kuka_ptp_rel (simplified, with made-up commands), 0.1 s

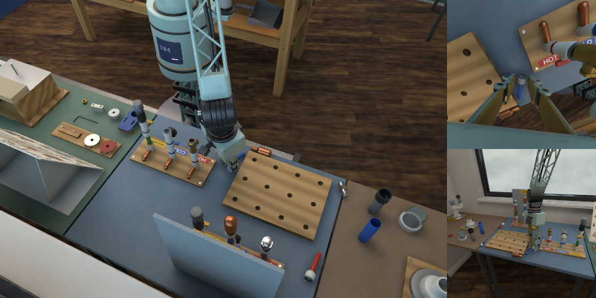R joints -39 52 100 10 40 -118, 574 491 33, -23 -4 -97, -50 -85 15, 38. Torso joints 162. Base. Camera 1170 773 977, -54 -27 -80, -42 91 -2

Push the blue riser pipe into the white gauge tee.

PTP_REL {A1 0.01, A2 0.07, A3 -0.16, A4 -0.05, A5 0.25, A6 0.06}
GRIP(0.1)
